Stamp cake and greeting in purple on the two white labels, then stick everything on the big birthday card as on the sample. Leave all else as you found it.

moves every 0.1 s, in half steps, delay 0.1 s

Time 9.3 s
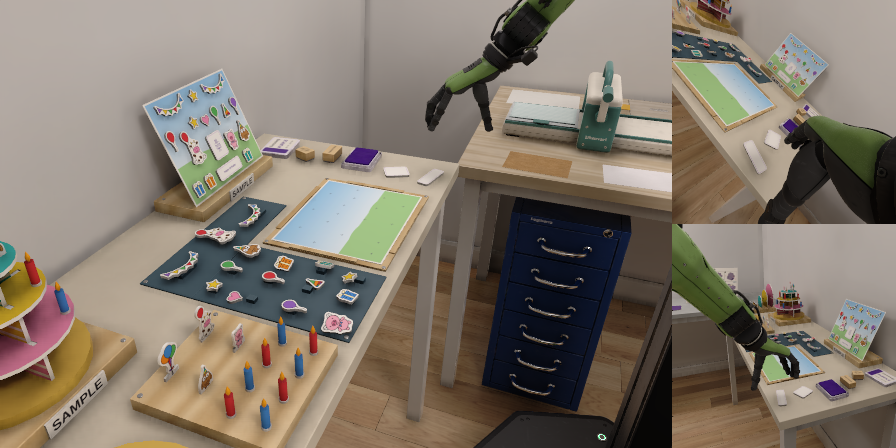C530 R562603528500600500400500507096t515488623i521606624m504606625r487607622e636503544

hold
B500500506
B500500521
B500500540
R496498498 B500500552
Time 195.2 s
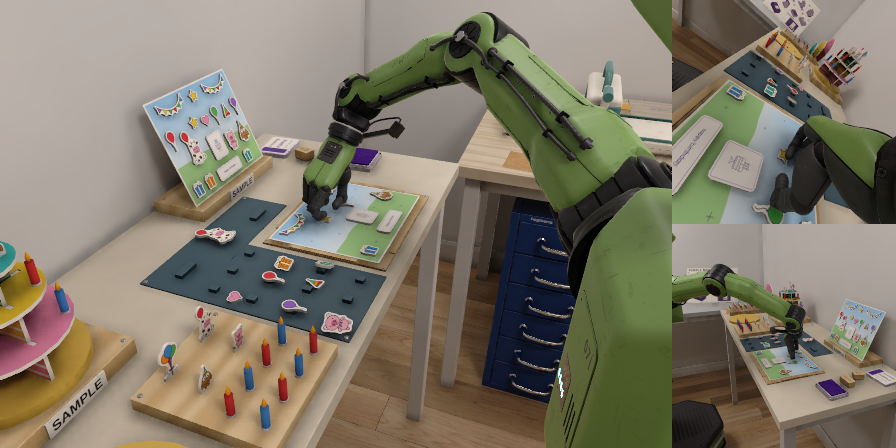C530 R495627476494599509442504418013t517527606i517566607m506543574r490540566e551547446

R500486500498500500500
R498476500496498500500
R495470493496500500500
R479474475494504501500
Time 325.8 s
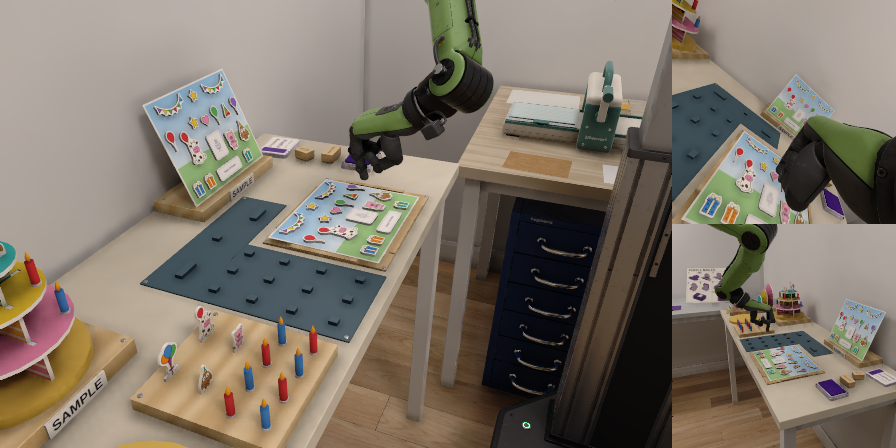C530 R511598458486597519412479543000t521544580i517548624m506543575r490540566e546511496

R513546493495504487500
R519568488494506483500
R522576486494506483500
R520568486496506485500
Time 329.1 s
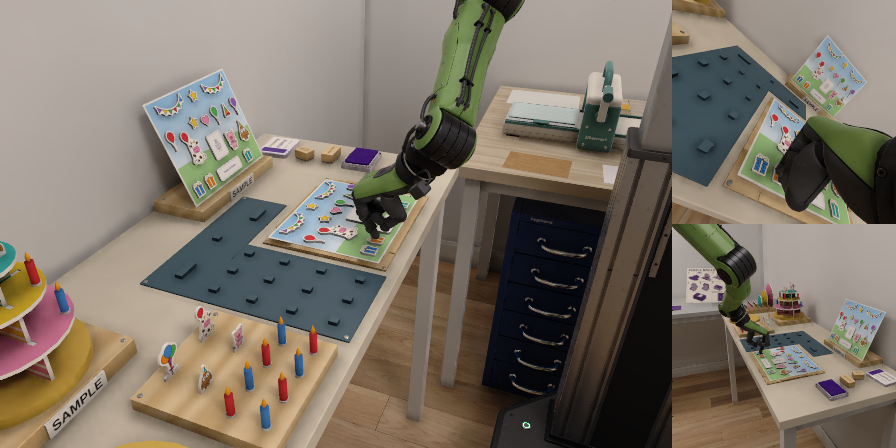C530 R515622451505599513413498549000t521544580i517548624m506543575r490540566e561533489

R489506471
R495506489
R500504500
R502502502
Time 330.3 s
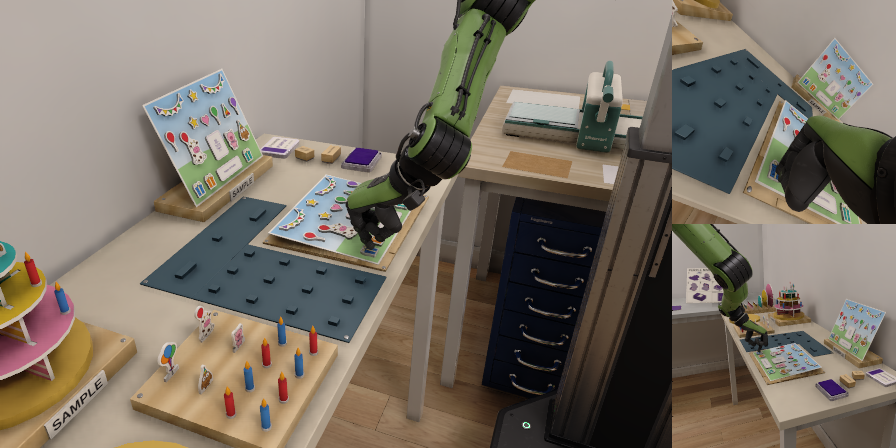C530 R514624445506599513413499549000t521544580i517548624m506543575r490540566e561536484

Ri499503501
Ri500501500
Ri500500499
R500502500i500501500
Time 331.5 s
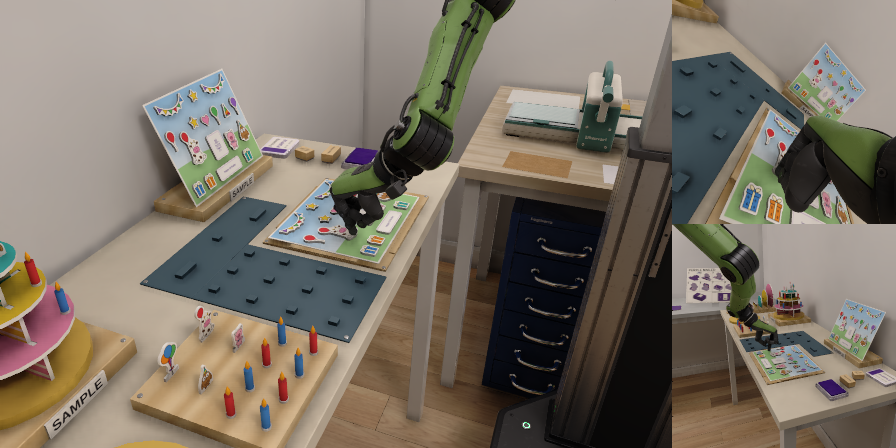C530 R505622456500599516413492548000t521544580i518545624m506543575r490540566e557531487

R477504522
R495504508i500502501
R500502500
hold
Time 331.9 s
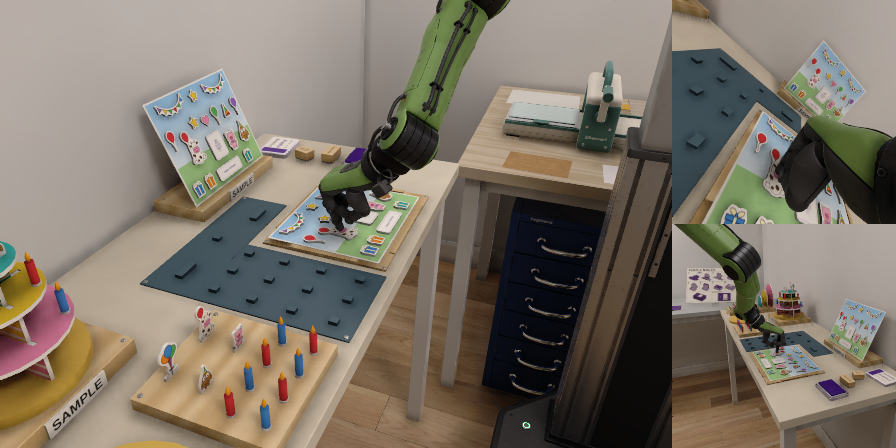C530 R501623460498598517413490548000t521544580i518547624m506543575r490540566e555530487

R500502500i499501500
R500504500
hold
R502504500
Ri499503501
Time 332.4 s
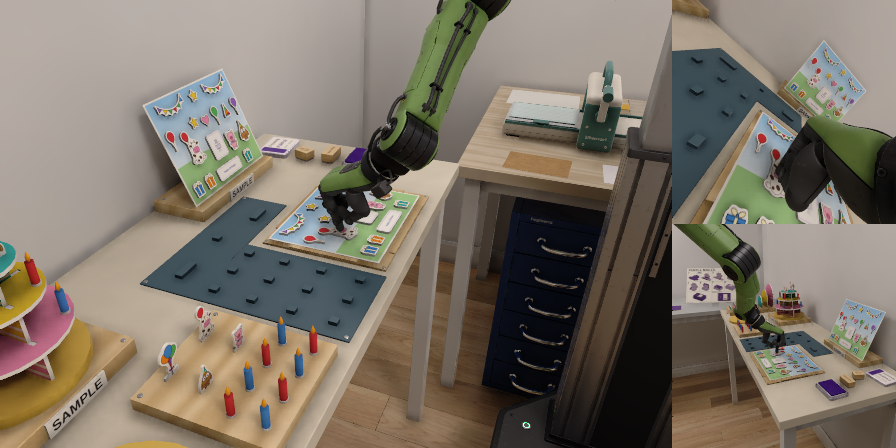C530 R501624460498598517413490548000t521544580i517546624m506543575r490540566e555530487

hold
Ri499503501
hold
R500502500
R500498500
R494494497
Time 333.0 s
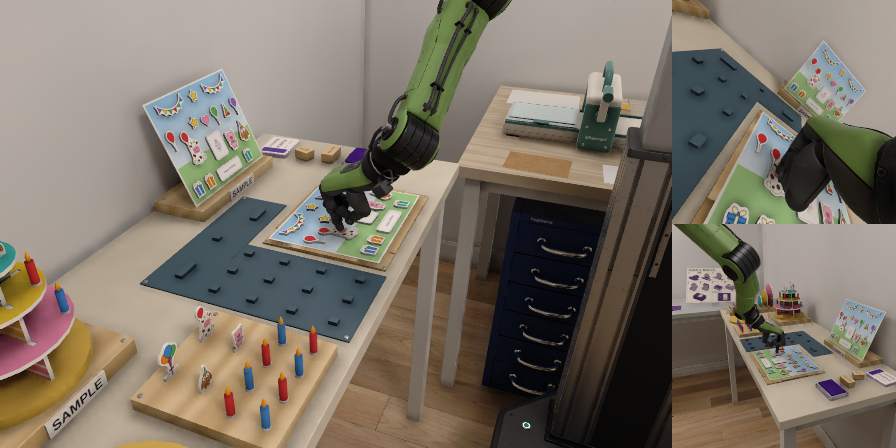C530 R501623460498598517413490548000t521544580i517548625m506543575r490540566e555530487

R485490492500496502500
R475490485500494502500i500499500
R466494480502492502500
R458500479502492500500
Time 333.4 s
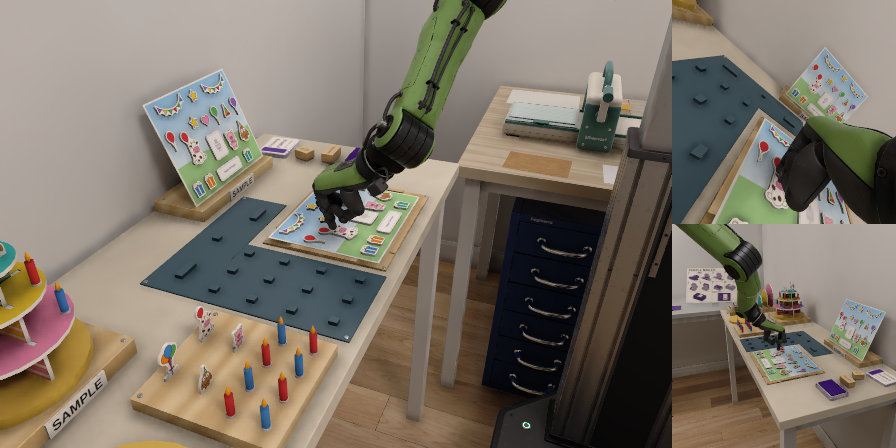C530 R497622458497598517412489545000t521544580i517549625m506543575r490540566e554530486

R456504479500490500500
R464506482
R481504492500496500500
R496502500
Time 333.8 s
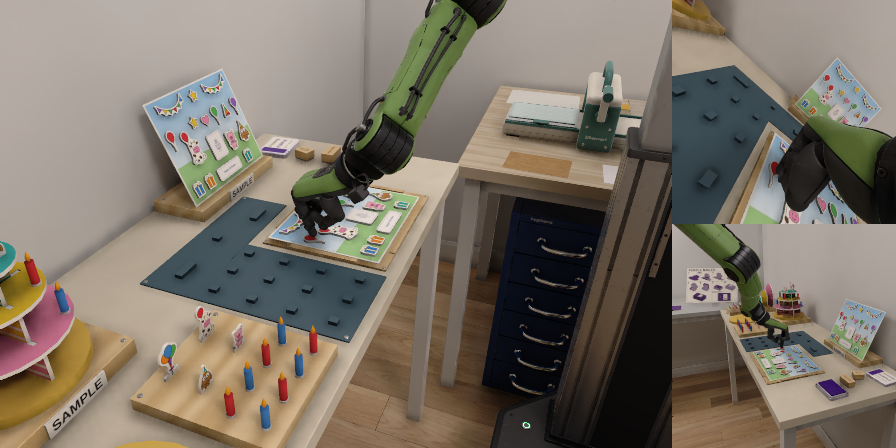C530 R489623454496598517409489541000t521544580i517548625m506543575r490540566e552532481

R502502500i500499500
R500502500500500500500
R500502500
R500502500
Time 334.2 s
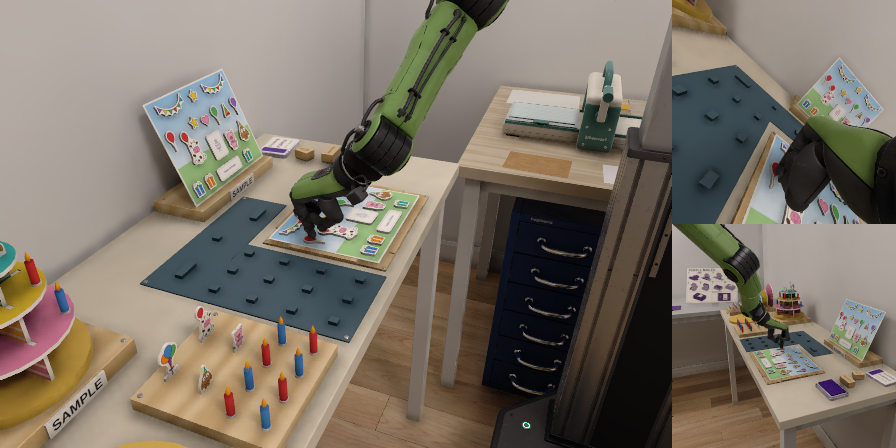C530 R489623454496598518409489540000t521544580i517547624m506543575r490540566e552532480

R500504500i500501500
hold
R502504500498500500500i500502501
Ri500501501
Ri499503501
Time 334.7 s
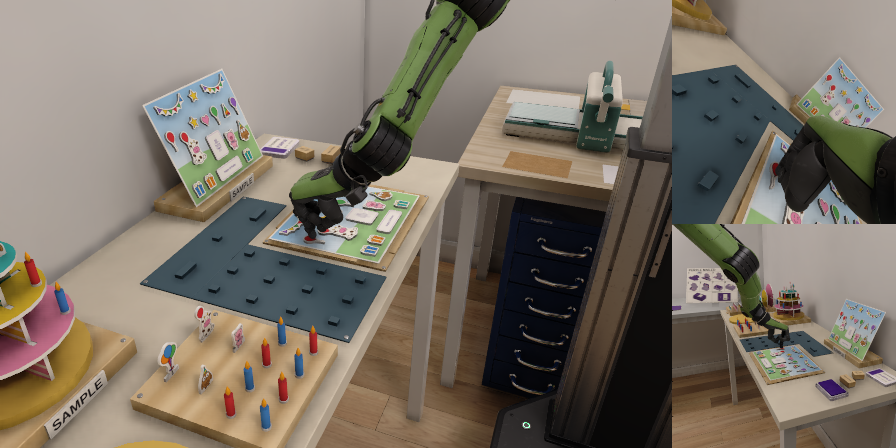C530 R489624454496598517409489540000t521544580i518546624m506543575r490540566e552532480

R500504500
R500502500
R500498500
R495494506502500500500
R490490515502500502500
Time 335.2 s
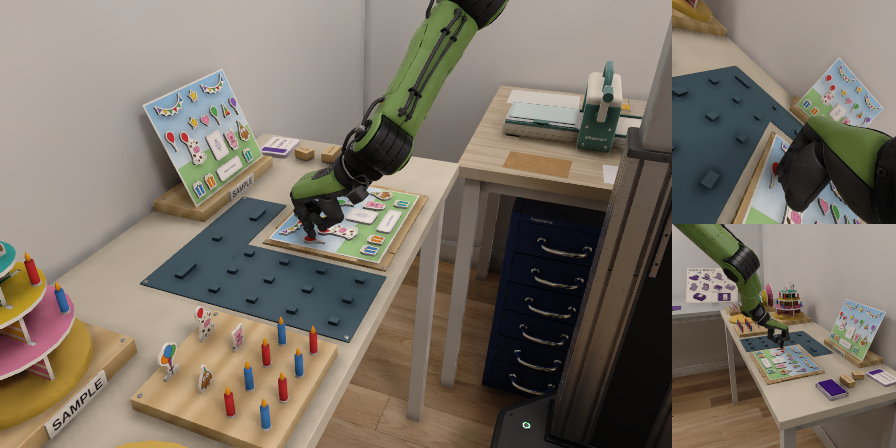C530 R489623454496599517409489540000t521544580i517549625m506543575r490540566e552532481

R487492527502500504500i500499500
R484496538
R481500546502498504500
R477502546
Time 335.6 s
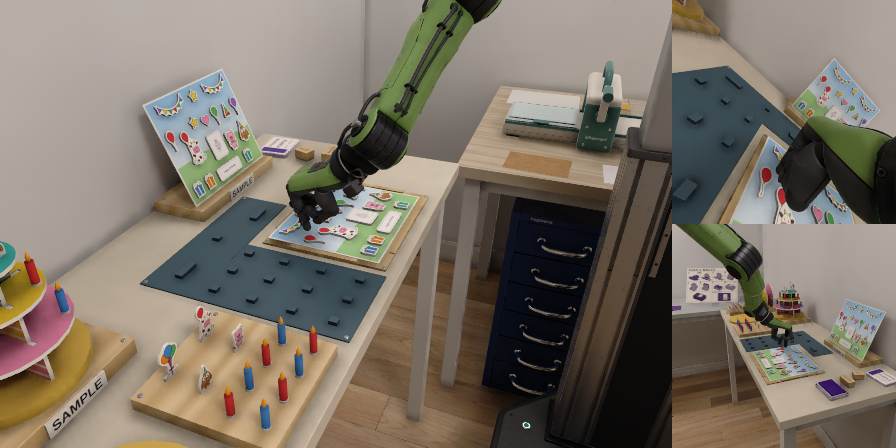C530 R486622459494598518409487540000t521544580i517548624m506543575r490540566e550530483

R482506536
R490506519
hold
R500502500
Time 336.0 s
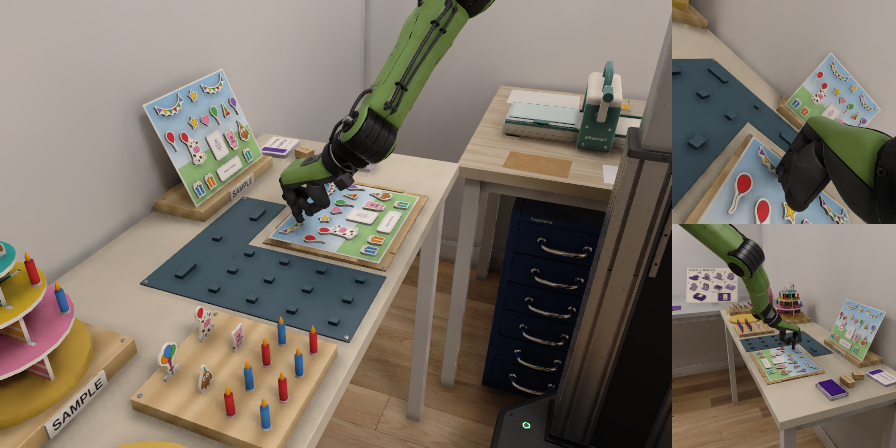C530 R483623467492598518409486539000t521544580i517547624m506543575r490540566e550528484

hold
R500502500
R500502498
R500504498
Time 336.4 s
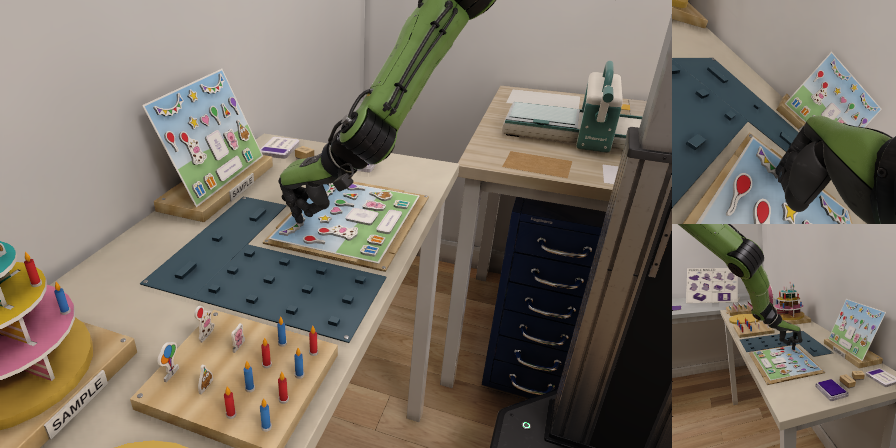C530 R482624467493598518409486539000t521544580i517547624m506543575r490540566e550528484

R500504500500500500500
Ri500502501
R500504500
hold
hold
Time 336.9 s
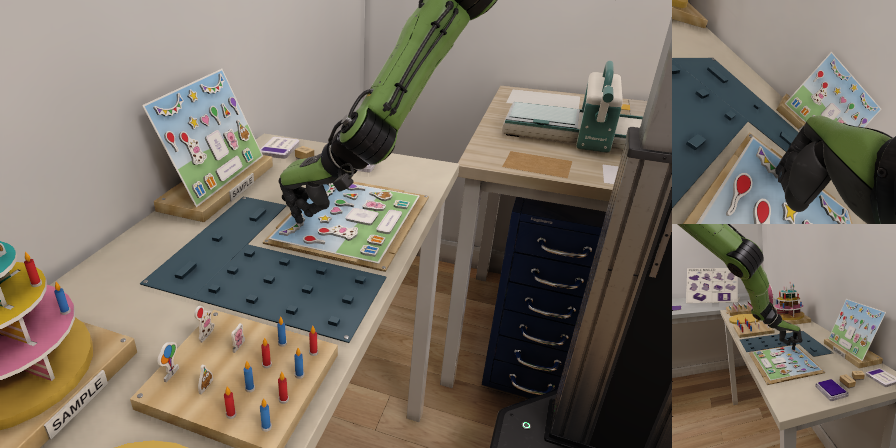C530 R483623467492598518409486539000t521544580i517548624m506543575r490540566e550528483

R500500500
R502498500
R510494503500502500500i499501500
R521490508500504502500
R533490514500506500500i500499500
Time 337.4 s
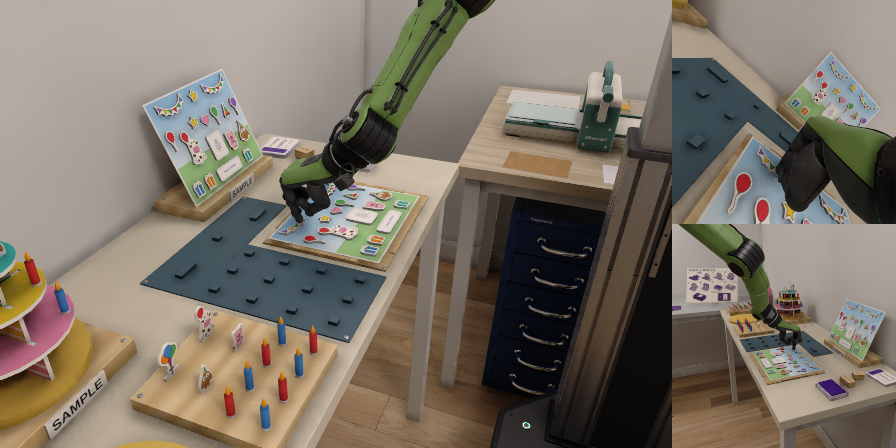C530 R483623467492598518409486540000t521544580i517549625m506543575r490540566e550528485

R538496516500508500500
R540502519500510498500
R538508516500510498500
R527508511
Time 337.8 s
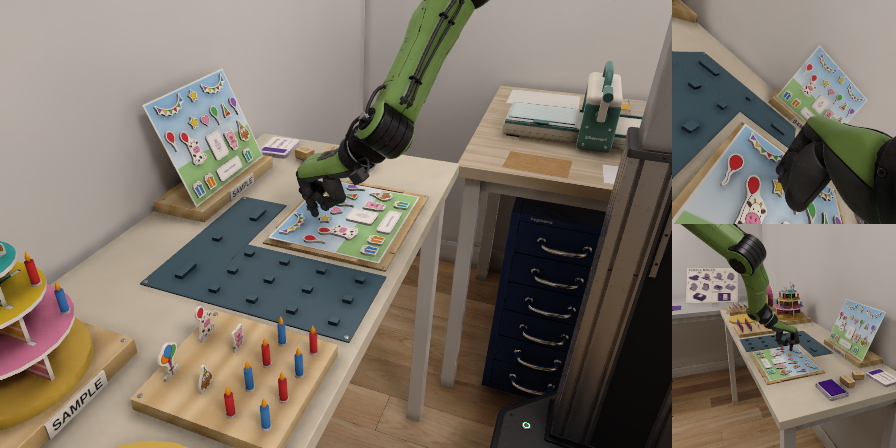C530 R491622470493598519412485544000t521544580i517548625m506543575r490540566e551525489

R512506503
R502504500
R500504498
R500504500500500500500
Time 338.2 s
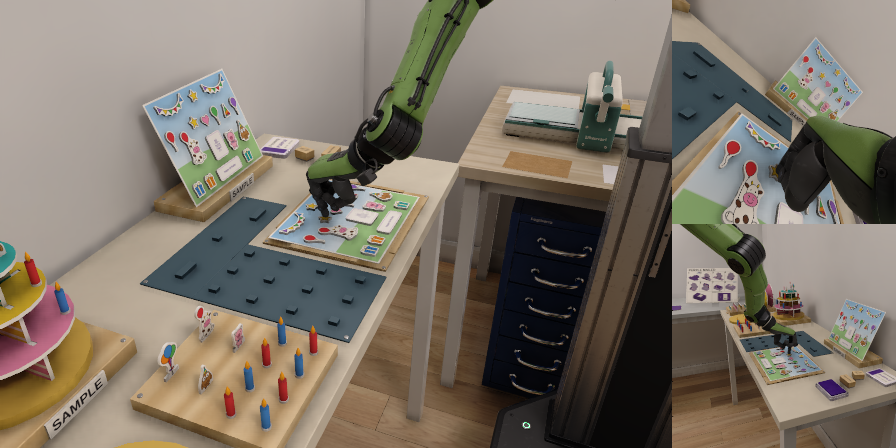C530 R494623472494598519413486547000t521544580i517548625m506543575r490540566e553526490

hold
R500504500
hold
hold
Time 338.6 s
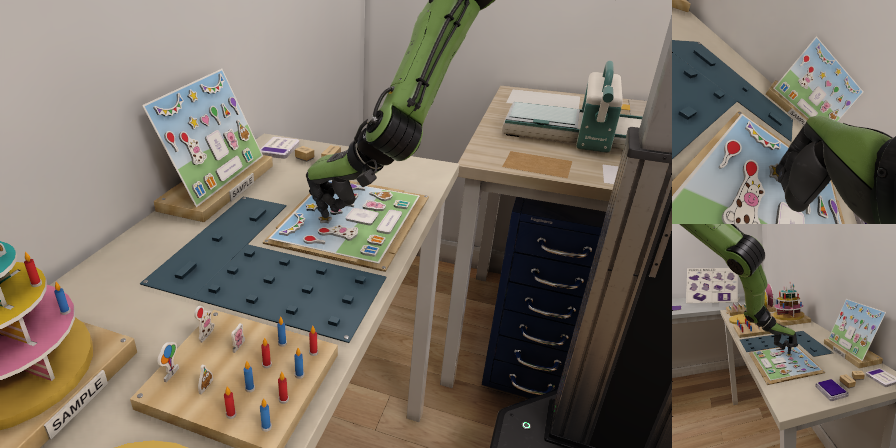C530 R494623472495598519413486547000t521544580i517548624m506543575r490540566e553526489

R500500500
R500496502
R495492509500498500500
R490490521500494502500
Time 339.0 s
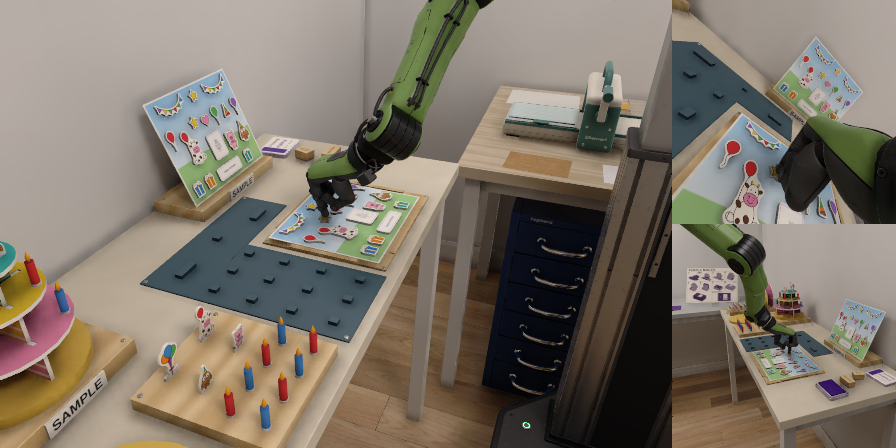C530 R494623472494598519413486547000t521544580i517548625m506543575r490540566e553526490

R482494532500492500500
R477498540500492500500
R477502544500492500500
R479504540500492498500
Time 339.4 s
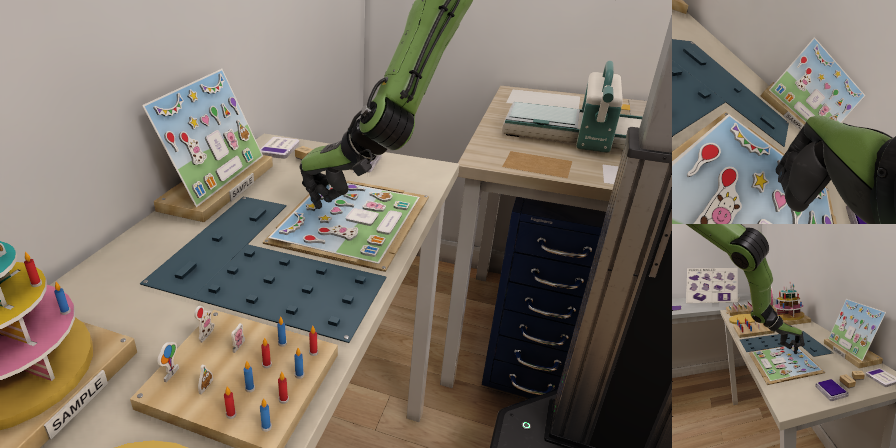C530 R490622479493598518410486542000t521544580i517548625m506543575r490540566e551522492

R487506525
hold
R500502500
R500502500
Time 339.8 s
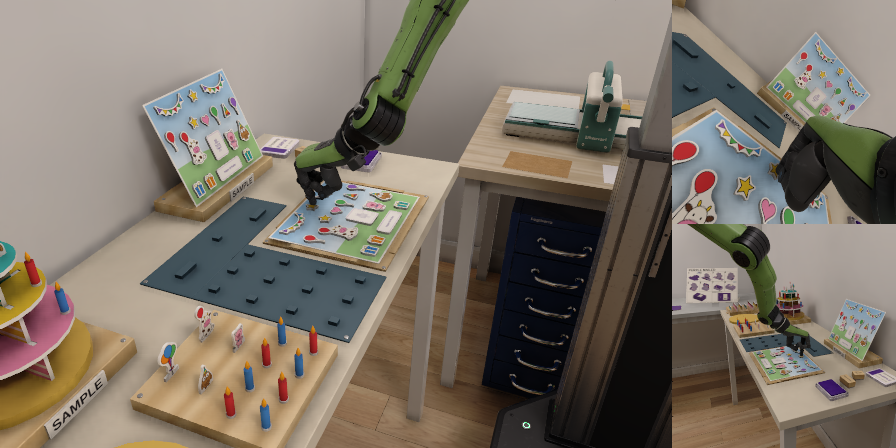C530 R488623483493598518409487539000t521544580i517548625m506543575r490540566e551521492

hold
R500502500500500500500
R500504500
hold
Ri500501500
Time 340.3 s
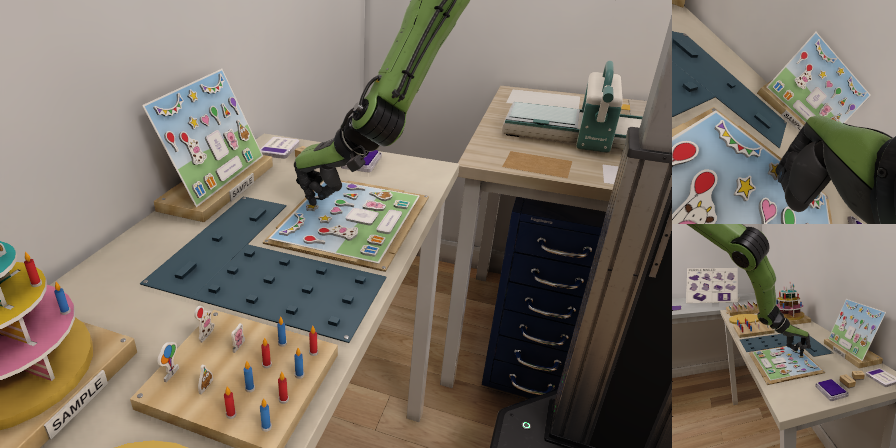C530 R488623483493598518409487539000t521544580i517547624m506543575r490540566e551521492

hold
Ri500499500
Ri499503501
Ri500502501
R500500500i500501500
R502496500
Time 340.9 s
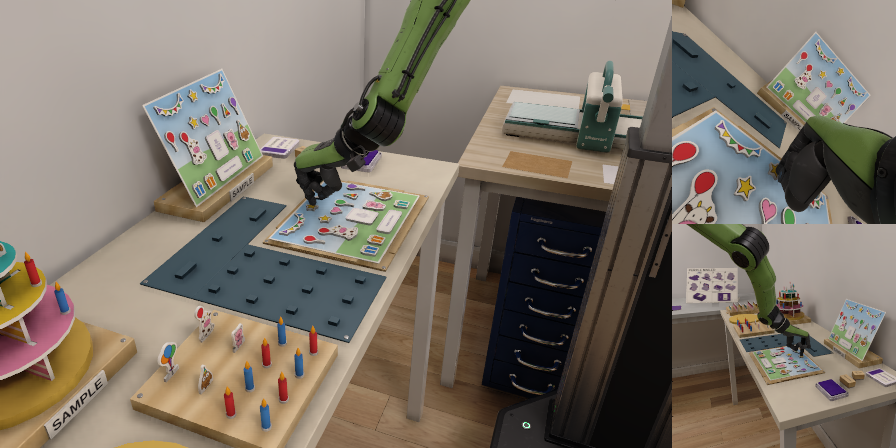C530 R488623483493598518409487539000t521544580i517548624m506543575r490540566e551521492

R508494497500498500500i500499500
R519490494498496498500i500498500
R531492489496492496500
R540496488497492492500i500499500
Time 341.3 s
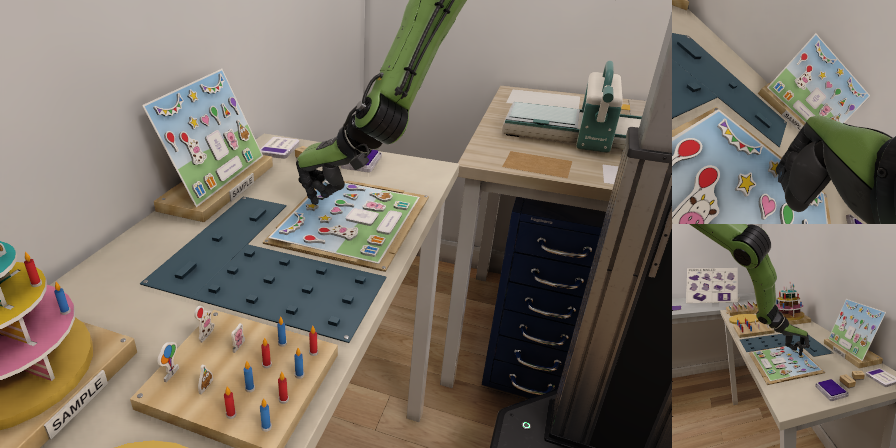C530 R490622483494598518408487538000t521544580i517548625m506543575r490540566e551519494

R542504489497492492500i500502501
R539508490497492492500
R527508493i500501500
R512506497498498496500
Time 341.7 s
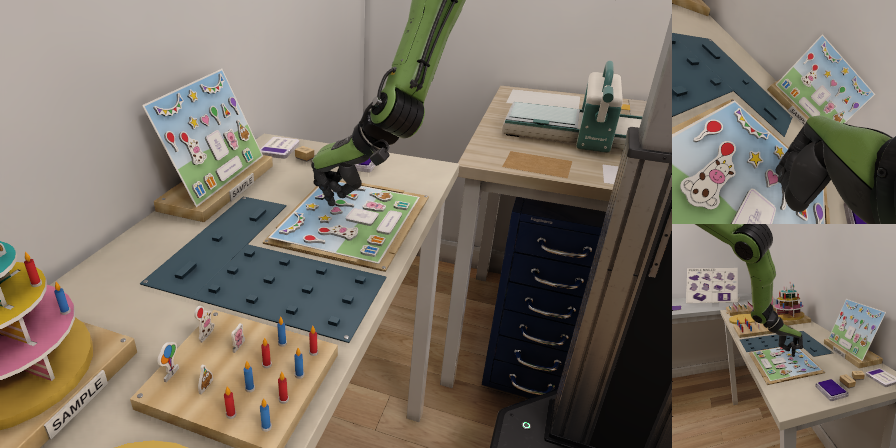C530 R498622480498599515406493533000t521544580i517548624m506543575r490540566e552516497

hold
R500504500
Ri500502501
R500502500
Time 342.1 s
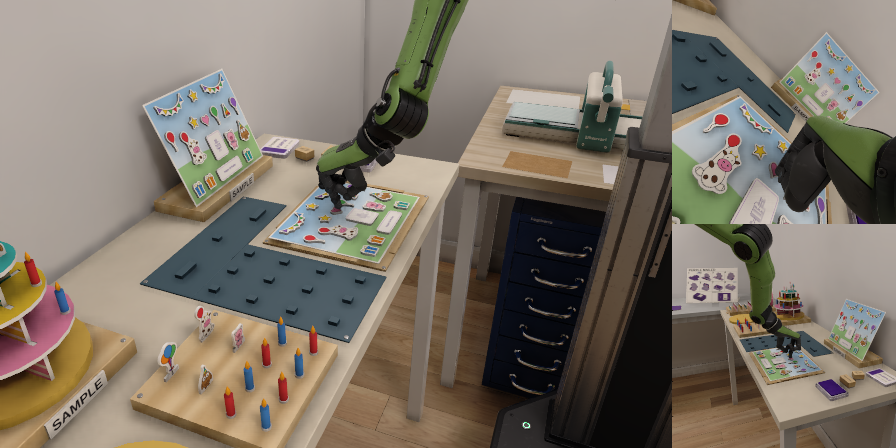C530 R499623480500599515405495532000t521544580i518546624m506543575r490540566e552517497

R500502500
R500504500i499502501
hold
Ri499503501
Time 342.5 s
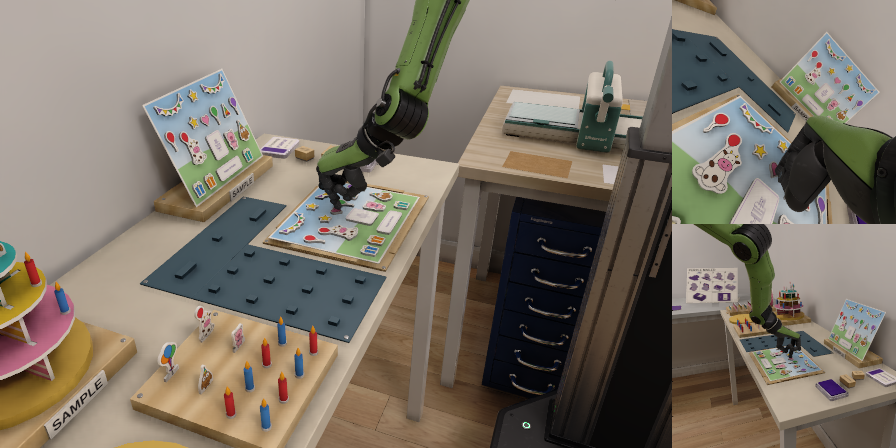C530 R499624480500599515405495532000t521544580i518546624m506543575r490540566e553517497

hold
Ri499504501
hold
R500500500
R502496502
R505492513i499505501
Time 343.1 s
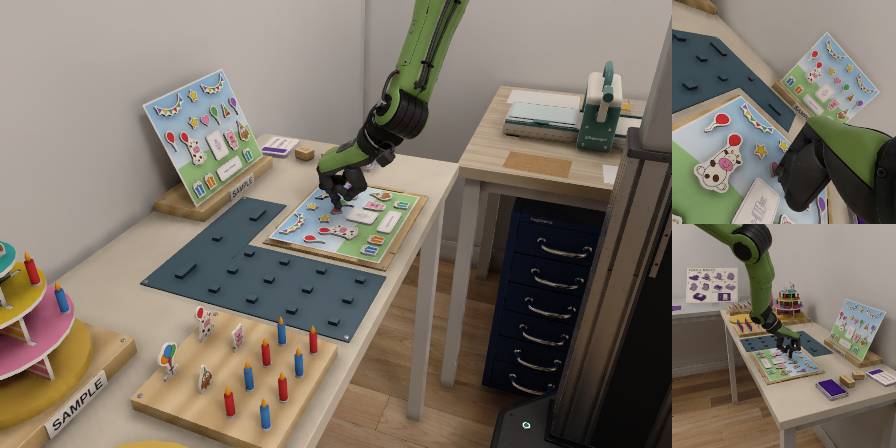C530 R499623480500599514405495532000t521544580i517547624m506543575r490540566e553517497

R507490523i499503501
R510496533500502498500i500502501
R514502540i500501500
R509506529500502498500
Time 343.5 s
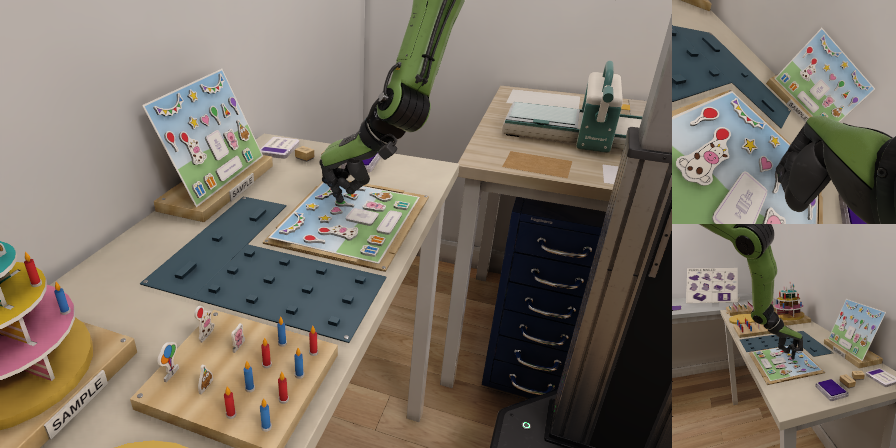C530 R501622485501599515406496532000t521544580i517549625m506543575r490540566e552514499

hold
R502504500
R500504498
R500504498500500500500
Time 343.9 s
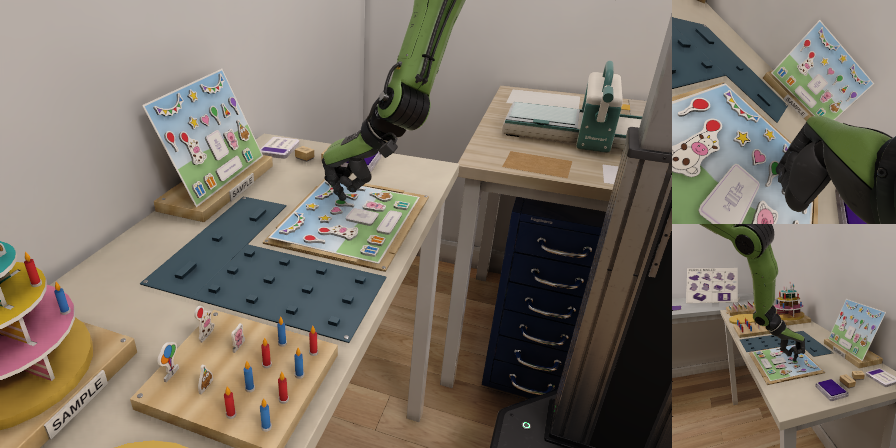C530 R502623488502599515406497533000t521544580i517548624m506543575r490540566e553513500

Ri499503501
R500504500
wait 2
R500500500i500502501
R500496502
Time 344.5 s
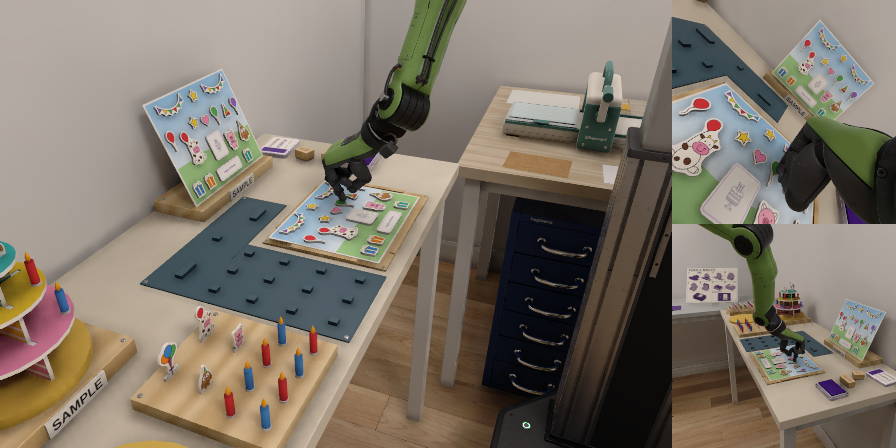C530 R502623488502599515406497533000t521544580i517549624m506543575r490540566e553514499

R505492511500504500500i500499500
R516492520500508500500i500497499
R525496531500510500500
R526502537500512500500
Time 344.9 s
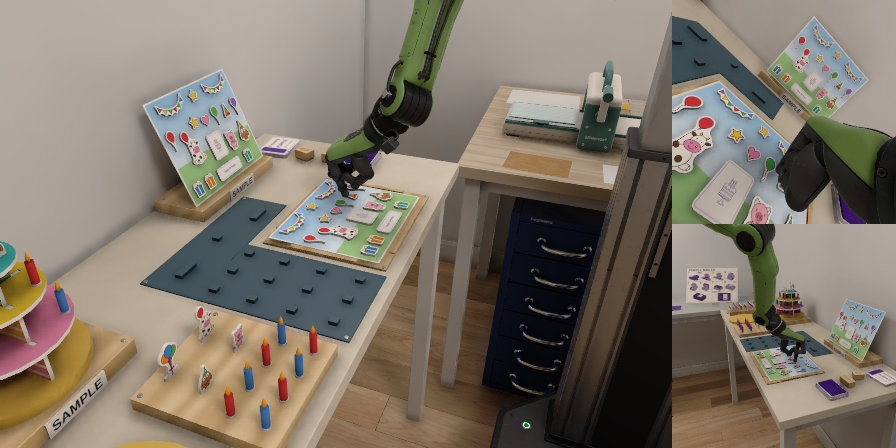C530 R504622491502599514407496536000t521544580i517548625m506543575r490540566e553512500

R517506526
R507506509
R500504500500500500500
R500504498
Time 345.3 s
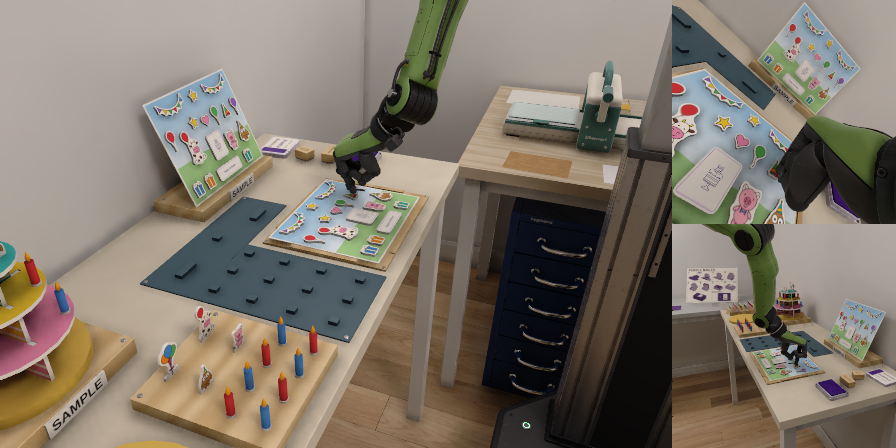C530 R507623495503599514409497541000t521544580i517548624m506543575r490540566e555511502

hold
R502502500500500500500
hold
R500504500
hold
Ri500501500
